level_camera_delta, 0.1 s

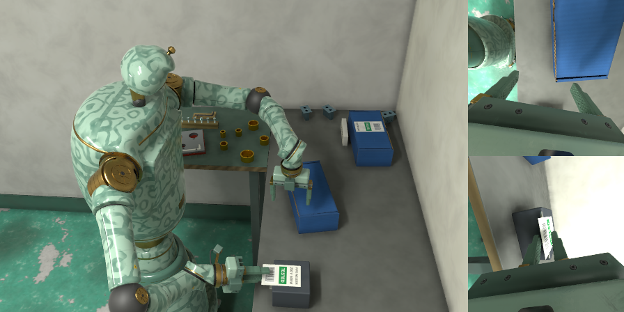R 30 1142 888, 97 21 15, 20 -98 3, 22. L 132 1079 1144, 1 100 2, 97 0 -23, 104. Base. Camera 1222, -3 61 79, 100 5 0

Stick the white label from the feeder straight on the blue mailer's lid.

R500501499500500500478 L500500500 B500500500
